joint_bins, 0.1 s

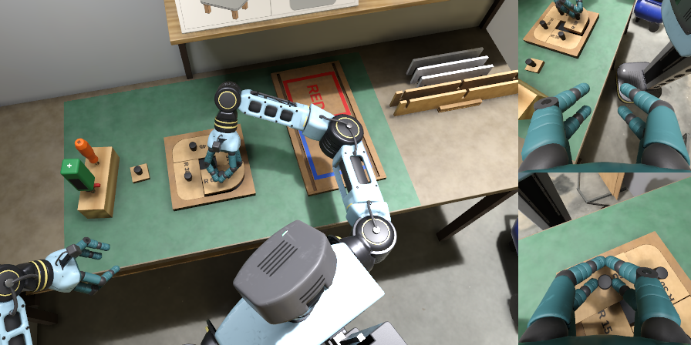R joints 86 31 -75 77 124 -99 9, 453 -62 873, -45 46 -76, 72 69 -1, 0, tips 19 -5 131, 19 8 131, -19 17 131, -19 -17 131. L joints 91 86 -64 106 -44 98 -150, 372 288 971, -3 -65 -76, -100 6 -1, 40, tips 19 28 131, 19 -28 131, -19 -28 131, -19 28 131. Torso joints 503. Base. Camera 1 115 1884, 36 -24 -90, -57 -82 0

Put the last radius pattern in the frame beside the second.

127 128 128 128 127 129 128 0 128 128 128 128 128 128 128 128 128 128 128 128 128 128 128 128 128 128 128 92 128 128 128 128 128 128 128 128 128 128 128 128 128 128 128 128
